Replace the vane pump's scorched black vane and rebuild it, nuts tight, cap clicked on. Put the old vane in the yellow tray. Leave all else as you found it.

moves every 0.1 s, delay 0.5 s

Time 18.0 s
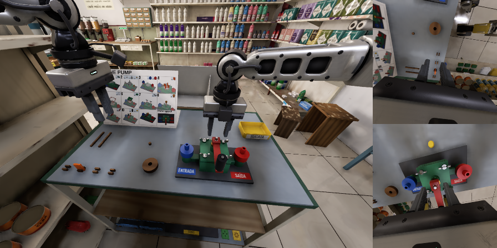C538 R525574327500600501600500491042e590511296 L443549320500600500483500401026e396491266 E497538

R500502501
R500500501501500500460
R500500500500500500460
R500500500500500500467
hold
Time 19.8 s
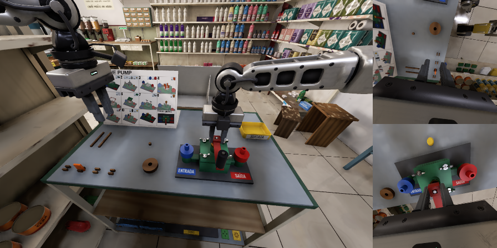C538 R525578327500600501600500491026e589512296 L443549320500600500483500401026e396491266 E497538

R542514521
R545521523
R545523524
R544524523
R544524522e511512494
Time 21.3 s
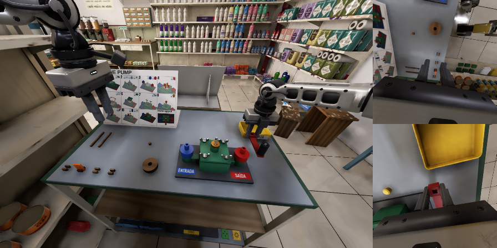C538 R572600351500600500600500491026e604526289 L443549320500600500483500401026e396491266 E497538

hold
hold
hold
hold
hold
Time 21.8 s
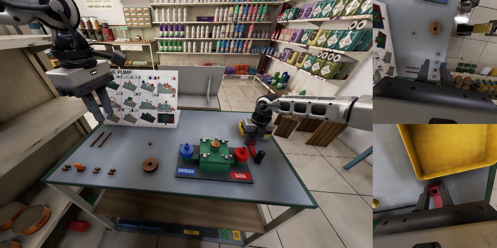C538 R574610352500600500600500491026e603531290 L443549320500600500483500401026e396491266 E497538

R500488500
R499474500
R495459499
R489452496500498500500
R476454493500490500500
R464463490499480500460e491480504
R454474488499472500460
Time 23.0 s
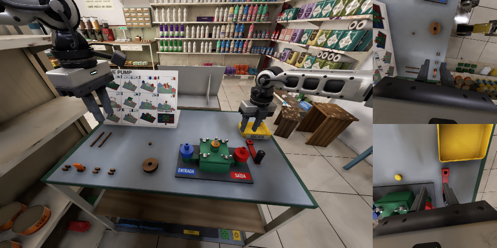C538 R561585349500600500599500511024e603521289 L443549320500600500483500401026e396491266 E497538

R481504495500494501500
R492506498
R498505499
hold
hold
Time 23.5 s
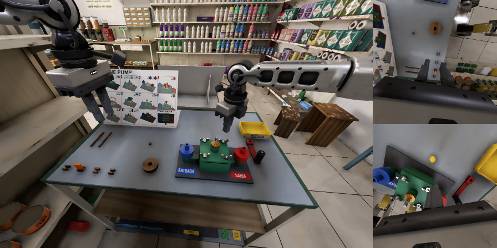C538 R536581342500600500579499562000e593518296 L443549320500600500483500401026e396491266 E497538

hold
R500509501
R499516499
R493513488
R489504477e500495499
R498499473
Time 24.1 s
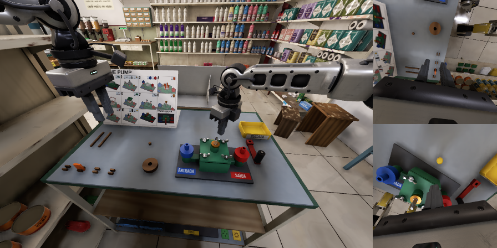C538 R533583341500600500577500564000e590519298 L443549320500600500483500401026e396491266 E497538

R512499475499500500500
R526500488
R529500505
R518499521
R505500529
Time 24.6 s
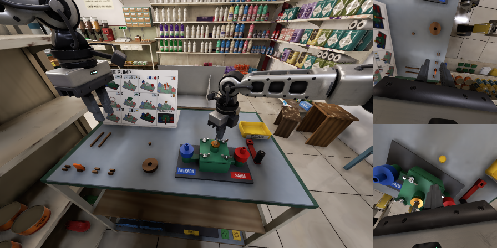C538 R530587335500600501577500564000e591519297 L443549320500600500483500401026e396491266 E497538

R487500524
R474499513
R472499495
R480499479
R495499472
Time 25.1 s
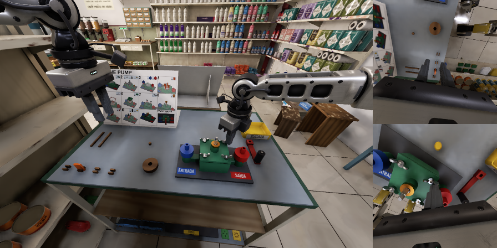C538 R540587334500600500577501564000e598520293 L443549320500600500483500401026e396491266 E497538

R513499475
R525500488e522497485
R529500504
R519500520
R506501529
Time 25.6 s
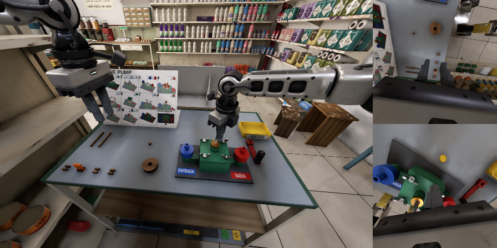C538 R530587336500600500577500564000e590520298 L443549320500600500483500401026e396491266 E497538

R486500524
R473499513
R472499495
R481500480
R496499472
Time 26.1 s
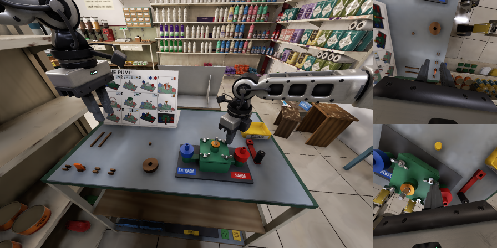C538 R540587334499600500577501564000e598519293 L443549320500600500483500401026e396491266 E497538

R513499475
R525500488
R529501504
R520500520
R507500529e490500507
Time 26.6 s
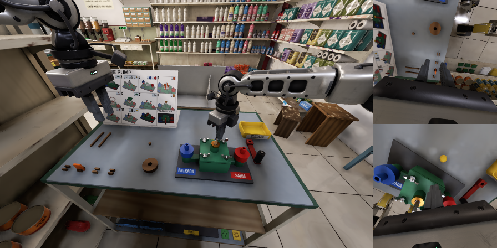C538 R530587335500600500577500564000e591519297 L443549320500600500483500401026e396491266 E497538

R487500524e478497514
R474500513
R473500495
R480500480
R495499472
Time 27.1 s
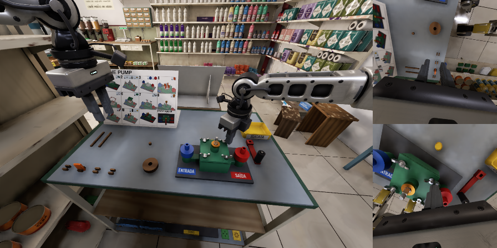C538 R540587334499600499577501564000e598520293 L443549320500600500483500401026e396491266 E497538

R513499475
R526500488
R529500504
R519500520
R506500529
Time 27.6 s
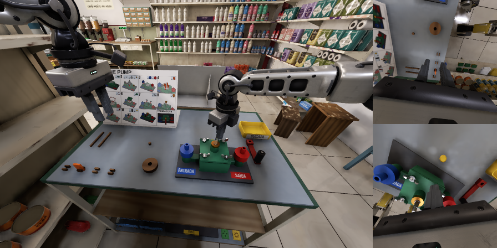C538 R530586335500600500577500564000e591518297 L443549320500600500483500401026e396491266 E497538

R487500524
R474500514
R472500495
R480499480e494493502
R495499473
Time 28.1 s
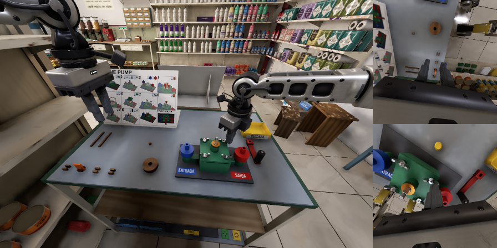C538 R540586334500600500577501564000e598519293 L443549320500600500483500401026e396491266 E497538

R511499476
R512494486
R504488497
R502490510
R506497518500500500527
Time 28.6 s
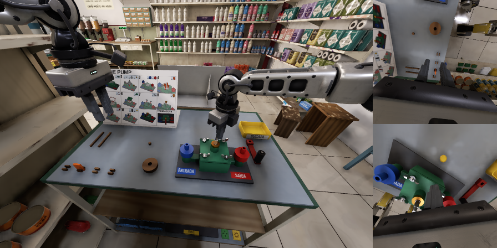C538 R530586336500600499577500564000e590519298 L443549320500600500483500401026e396491266 E497538

R506501514
hold
hold
hold
hold
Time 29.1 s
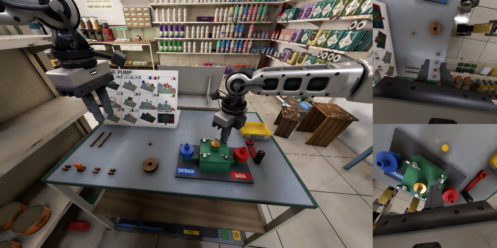C538 R534583333500600500577500564000e594517295 L443549320500600500483500401026e396491266 E497538

R500507500
R500514500500501500500
R500515500
R500510500500501500500
R500506500
R500504500500501500473
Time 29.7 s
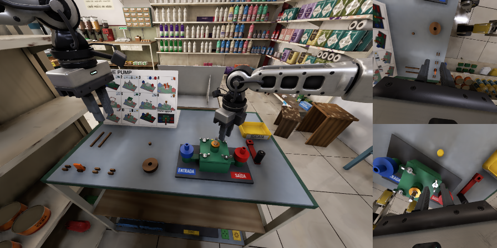C538 R535583335500600500577500564027e594517295 L443549320500600500483500401026e396491266 E497538

hold
hold
hold
R500498500
R500491500
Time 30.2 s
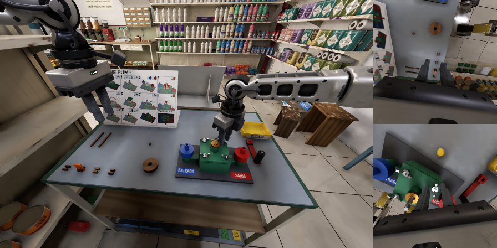C538 R535589335500600500578500563027e594520296 L443549320500600500483500401026e396491266 E497538

R500483501
R501479502
R502481504500501500500
R505493511500511500500
R507508518500522500500
R510524525500533499500e491506507
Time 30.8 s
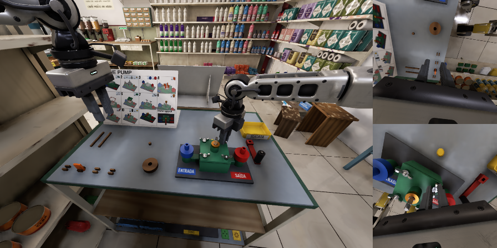C538 R535587335500600500578500562013e594519295 L443549320500600500483500401026e396491266 E497538

R511533528500539499500
R510537526500539500500
R509539522501533500500
R507539516501520500500
R504537510
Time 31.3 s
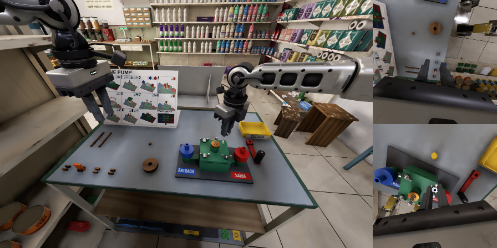C538 R537583340500600500587501549013e593518296 L443549320500600500483500401026e396491266 E497538

R502528505
R501516501
R500507500
R500504500500500500514
R500502500
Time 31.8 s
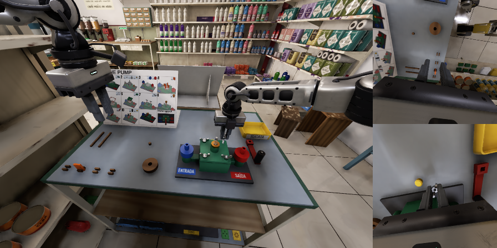C538 R542602352500600499600500492013e588527300 L443549320500600500483500401026e396491266 E497538

hold
hold
hold
hold
R500487500
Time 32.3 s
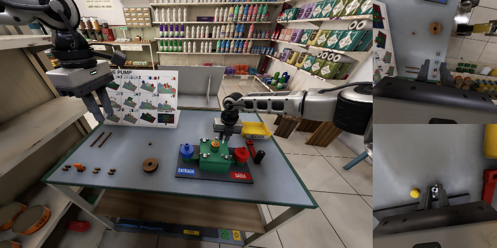C538 R542611353500600500600500491027e586531301 L443549320500600500483500401026e396491266 E497538

R500473499
R499458497
R499450493500499500500
R498449485500495500500e510471490
R496456475500488500500e513476488
R494472463499479500500e517484486
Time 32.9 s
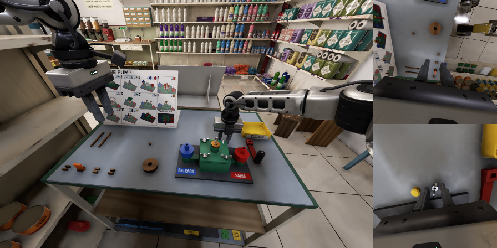C538 R542605353500600500600500491027e587529301 L443549320500600500483500401026e396491266 E497538

R493488454499471499473
R492499447499469499500
R491502445500470500500
R492503450500473501500
R493503457499477500500
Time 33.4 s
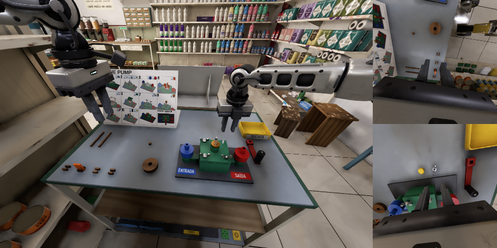C538 R541583345500600501600500503027e592518296 L443549320500600500483500401026e396491266 E497538

R494503469499483500500
R496502481499489500500
R499501492
hold
R500500500
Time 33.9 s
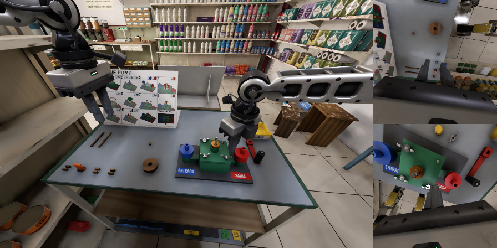C538 R537582318500600501585500553000e601516289 L443549320500600500483500401026e396491266 E497538

hold
R500502500
R500509500
R501515502e499503502
R507512511
R511504522
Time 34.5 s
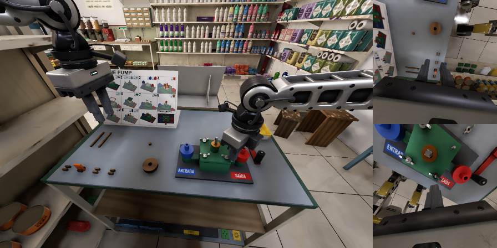C538 R536583311500600500577500564000e603517288 L443549320500600500483500401026e396491266 E497538

R501501527
R487501527
R475500513
R472499495
R482499479
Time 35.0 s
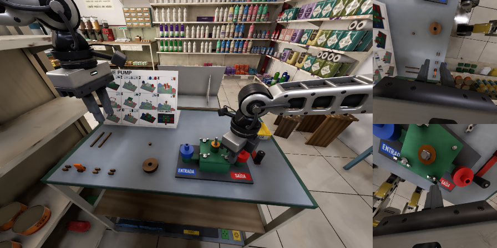C538 R537587314500600499577501564000e603518289 L443549320500600500483500401026e396491266 E497538

R495499471
R513499476e519497486
R526500486e524499481
R527500504
R520500520
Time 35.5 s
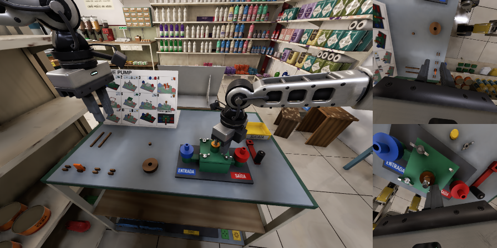C538 R530588321501600500577500564000e595518294 L443549320500600500483500401026e396491266 E497538

R504500528
R487500526
R474500512
R471500495
R482499479
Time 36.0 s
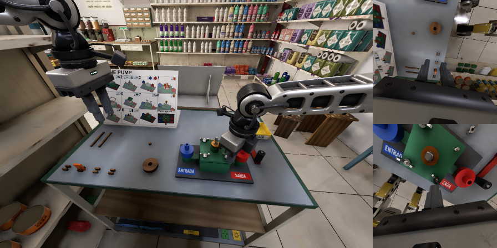C538 R536587313500600500577500564000e603518289 L443549320500600500483500401026e396491266 E497538

R495499471
R513499476e517497487
R526500487e525499481
R527500505
R519501520
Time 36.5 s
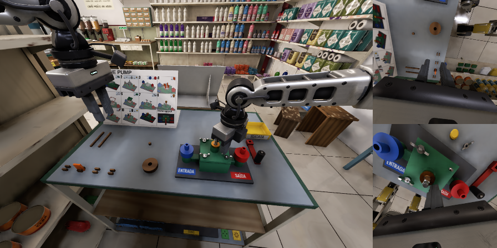C538 R530587321501600500577500564000e595518294 L443549320500600500483500401026e396491266 E497538

R504500528
R487500526
R475499513
R471500495
R481499479
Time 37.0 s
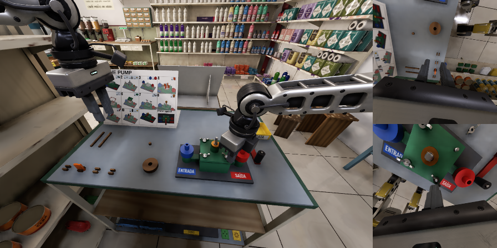C538 R536587313500600500577500564000e603517289 L443549320500600500483500401026e396491266 E497538

R494499471
R513500476e517497487
R526500487
R527500505
R519500520
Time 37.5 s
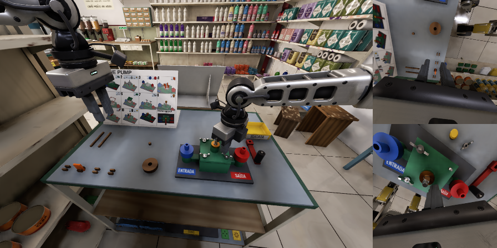C538 R529587319501600500577500564000e595517294 L443549320500600500483500401026e396491266 E497538

R504500528
R487500526
R475500513
R471500495
R481499479
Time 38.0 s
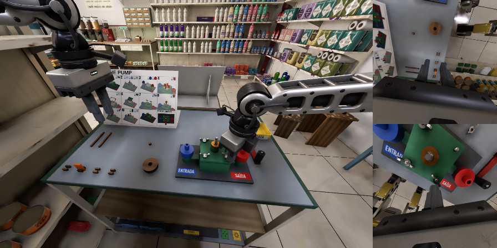C538 R537587314500600500577500564000e603518288 L443549320500600500483500401026e396491266 E497538

R494499471e504495496
R513499476e517498487
R525500486e524501482
R527501504e521502484
R520500520
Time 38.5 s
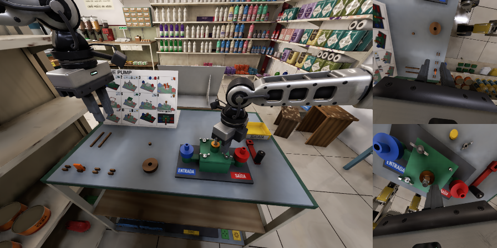C538 R529587319501600500577500564000e595517294 L443549320500600500483500401026e396491266 E497538

R505500527
R489499524
R489493514
R496488503
R498491490
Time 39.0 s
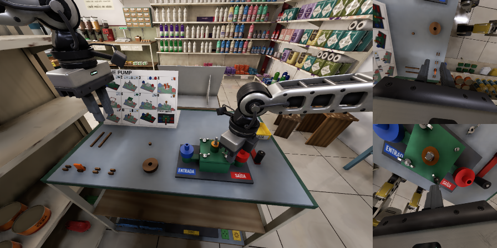C538 R537586314500600500577500564000e603517288 L443549320500600500483500401026e396491266 E497538

R494497482500500500527
R494499486
hold
hold
hold
